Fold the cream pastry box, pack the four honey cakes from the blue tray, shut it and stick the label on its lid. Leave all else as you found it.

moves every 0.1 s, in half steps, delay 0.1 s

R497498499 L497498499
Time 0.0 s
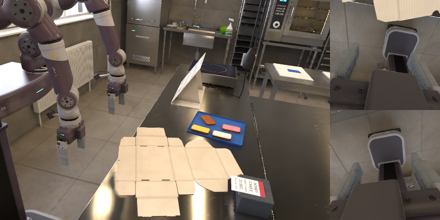C527 R432649431500600500474500403094e411526426 L460632497501600500474500403094e428513499

B501504500
B505514501
B510528502
B515540503
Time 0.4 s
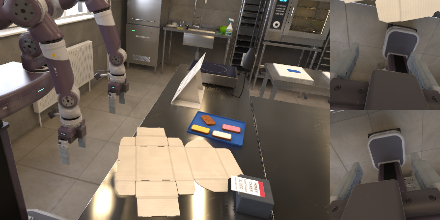C527 R433649434501600501475501403094e412526428 L461632499501600500474501403094e429513501

B518550504
B520556504
B521558504
B520554504
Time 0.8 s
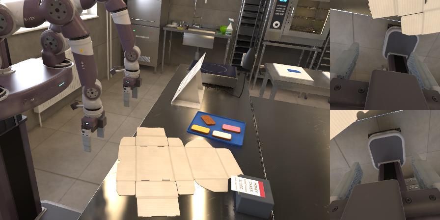C527 R448649455500600500476500403094e424526446 L475633521500600500475500403094e441513520

B518548504
B514539503
B510528502
B505514501
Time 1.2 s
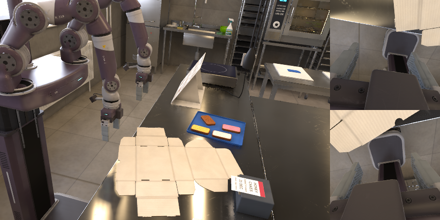C527 R459649472500600500477500403094e437526464 L486633539500600499476500403094e453513538

hold
hold
hold
hold
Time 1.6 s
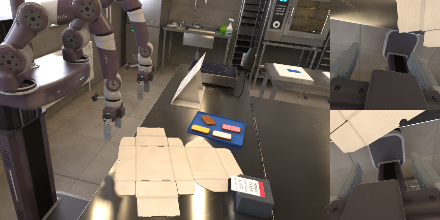C527 R460649473500600500477500403094e439525467 L487632540501600500476500403094e454513541

hold
hold
hold
hold
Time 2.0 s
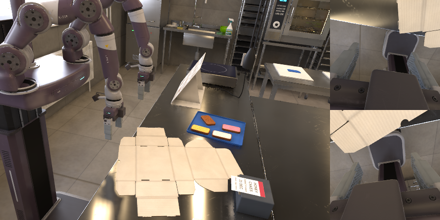C527 R461649474500600500477500403094e439526468 L487633541500600500476500403094e455513542

hold
R497506499e500508500 L497506499e502510499
R500522500e500524500 L498522501e502524499
R498538501e502540499 L498538501e502538499
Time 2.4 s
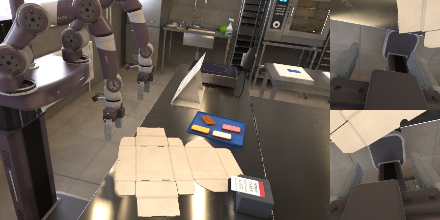C527 R460650474500600500477500403094e439526468 L487634540501600500476500403094e455514542

R497544499e502544499 L497542499e502544499
R497538499e500540500 L499538498e498542501
R497524499e497528499 L497524499e497530499
hold
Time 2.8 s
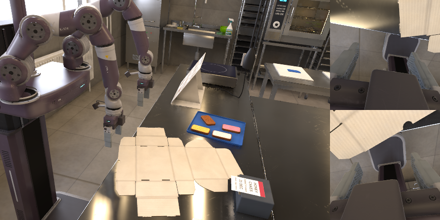C527 R460659474500600500477500403094e440535468 L487643540500600500476500403094e455522542

hold
hold
hold
R526502477500496496462 L510506488500496500462
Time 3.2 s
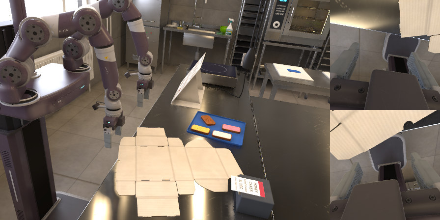C527 R460660474500600500477500403094e439536468 L487643540500600500476500403094e455524542

R554504456501492491500 L525514476498494501500
R576504441502490489500 L538522464497490499500
R590504432502488489500 L546526457497488499500
R595504428501488487500 L547528454497488499500
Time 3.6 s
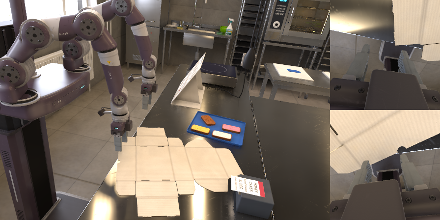C527 R470660467505600501481502402056e442538461 L492646536500600499481499402056e459527539

R595504428501488485500 L549528454497488499500
R593504429501488485500 L550526456497486497500
R593504429501488485500 L551526455497486497500
R595504428501486485500 L551528455497486499500
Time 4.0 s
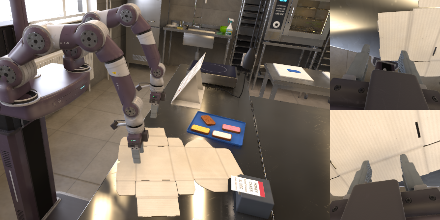C527 R493662450515599504492505400056e448544450 L504653525501600497491497400056e465536534

R593504429501486485500 L551530453497486499500
R595502428501488485500 L551530453497486497500
R595502428501488485500 L551528455497488497500
R595502430501488485500 L550526457497488497500
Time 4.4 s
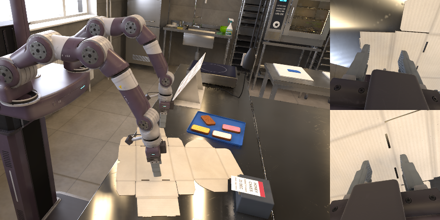C527 R513663435524597507502507400056e452554440 L515659515501600496501496400056e471546528

R592504431501488485500 L546524459497488497500
R578502441501490485500 L537520467497490499500
R560502454501492487500 L526514477497492499500
R533498475 L513506489
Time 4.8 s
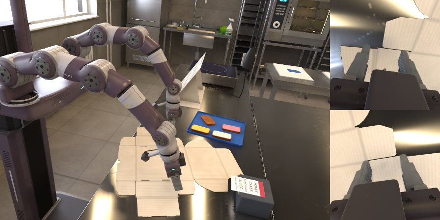C527 R531664421532594510511507401056e456570431 L524665507501600494509494401056e475557524

hold
hold
hold
hold
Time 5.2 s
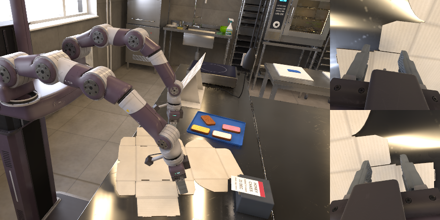C527 R534664419534594511512507401056e456575429 L525665506502600494510493401056e476559523

hold
hold
R496496501 L498496501
hold
hold
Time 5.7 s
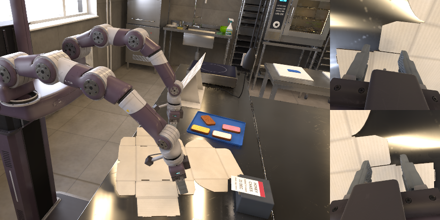C527 R534664419534594511512507401056e456575429 L525665506502600494510493401056e476559523

R496498501
hold
R497510503 L498512501
R500532504 L499534498
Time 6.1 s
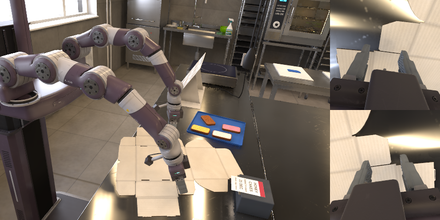C527 R534664419534593511512507401056e456575429 L525665506502600494510493401056e476559523

R500542504 L499544498
R500538504 L500540500
R499524503 L498526501
R496510501
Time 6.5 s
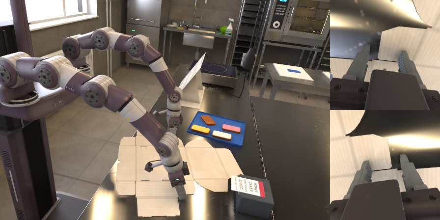C527 R534673420533594511512507401056e456583430 L526674506502600494510494401056e477566523

L496506501
hold
hold
R496506501
R496510501
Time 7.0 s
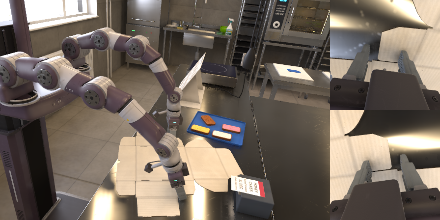C527 R534673420534593510512506401056e456584430 L526674506502600494510494401055e477567523

hold
hold
R481510505502504506500 L497506503498506501500
R465510509502510512500 L498506505498512501500
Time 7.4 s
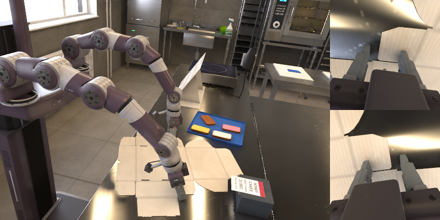C527 R534673420534593510512506401055e456584430 L526674506503600494510494401055e477567523

R449510511503514518500 L499506509498516501500
R441510514503516520500 L501504513497516499500
R440510516503518520500 L501504515497518499500
R440510516503518520500 L503504514500518500500
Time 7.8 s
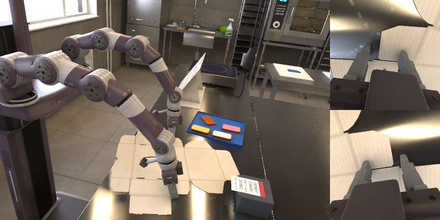C527 R526673421525596508502507400056e456578431 L525674507501600493499493400054e478567524

R439510514503518520500 L503504514500516500500
R439508514503518520500 L502504512499516498500
R440508516504518522500 L502504512499516498500
R442508516504518522500 L502504512498516501500
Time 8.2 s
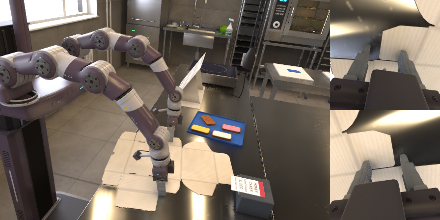C527 R515673424515599506489508401056e456572432 L525674508500600494488494401054e478567524

R445506514503518520500 L504504511498516501500
R450506515503516518500 L504504511500516500500
R466504511502510512500 L504504509
hold
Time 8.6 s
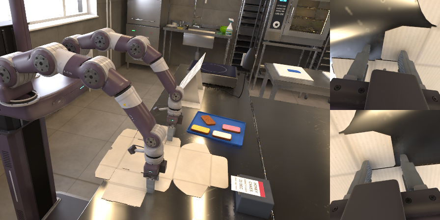C527 R506674426504600506477507403056e455568433 L526674510498600494477494403055e478568525

hold
hold
R520504501501500502500 L514504482
R540504500501498502500 L524504461497498499500
R543504507 L520506458
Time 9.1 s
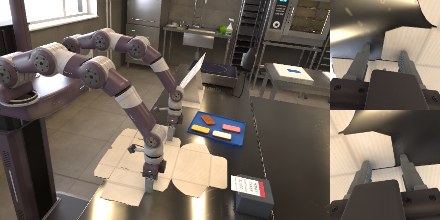C527 R506674426502600506477507403056e456570434 L526673509498600494477494403056e478569525

R523504515 L511506466497500499500
R507506512502498499500 L501504480
R504502509 L498502490
R503494507503498497500 L498494490
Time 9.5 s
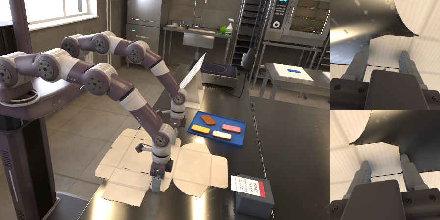C527 R512674428501600506477506403058e457575435 L529674503499600495479495402059e478573521

R503484507504498494500 L496484491495502498500
R501474508504500494500 L496474489
R499468513503500492507 L492468490492500497507
R498466518503500492500 L491468486492500497500
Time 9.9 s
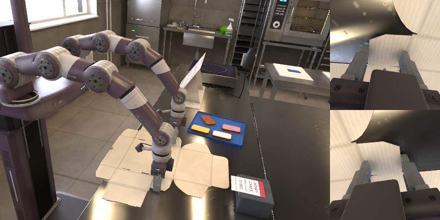C527 R512672427503600506479507403059e457571435 L530671502500600494478494403059e478569521

R499470520504500494500 L492472484492500497500
R499482515505502496500 L494482485
R500496511
hold
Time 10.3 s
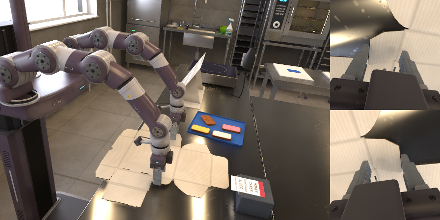C527 R512666429507600506479507402059e456564436 L529666501503600491478492403059e477563521

hold
R496518489502500506500 L499518513500500504500
R491534471502500510500 L503534531504500509500
R493540477501500508514 L505540526503500507514
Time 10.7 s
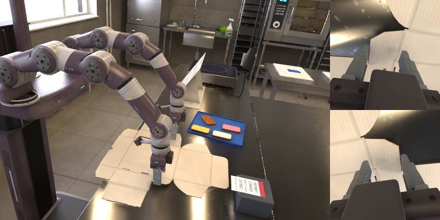C527 R512667428505600506479507403057e456566435 L529667502502600492478492403056e477565522

R496532495 L500532506
R498516511500500500489 L492514490501500497495
R498496518 L492496484
R500486517500500496500 L494486483497500499500
